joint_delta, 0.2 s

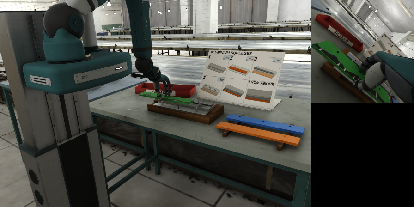R joints -90 53 125 -46 1, 44 490 101, -1 18 -98, 1 98 18, 41, tips 15 20 124, 21 75 126, 4 78 126. Torso joints 831. Base. Camera 727 -433 460, -59 74 -33, 79 61 -6

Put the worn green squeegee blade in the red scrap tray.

R502499501500499485t502527492i499478494m500488497 B457500499
